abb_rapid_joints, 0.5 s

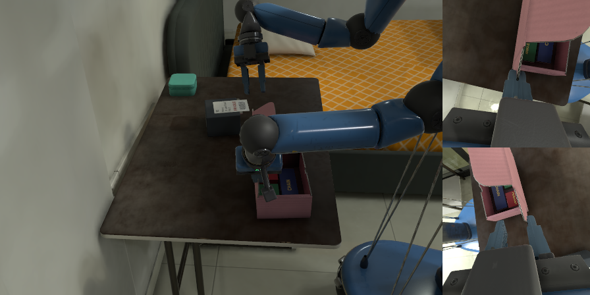R joints 21 19 86 39 -113 -81, 526 -252 227, 4 60 -80, 96 -25 -14, 34. L joints -4 29 61 33 -94 -94, 584 58 168, -10 -53 -84, -99 17 1, 2. Torso joints 773. Camera 763 884 828, -10 -82 -57, -99 15 -4
T_ROB_R: MoveAbsJ [21.4,19.0,86.3,38.8,-112.6,-80.7], vmax, fine, tool0;
T_ROB_R: g_MoveTo 33.9;
T_ROB_L: MoveAbsJ [-4.2,29.3,61.4,32.5,-94.1,-94.0], vmax, fine, tool0;
T_ROB_L: g_MoveTo 1.8;
Set_torso [773.3];

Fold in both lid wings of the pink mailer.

T_ROB_R: MoveAbsJ [19.1,17.0,88.0,34.2,-108.0,-89.3], vmax, fine, tool0;
T_ROB_L: MoveAbsJ [-4.2,29.3,61.4,32.6,-94.1,-94.0], vmax, fine, tool0;
T_ROB_L: g_MoveTo 0.1;
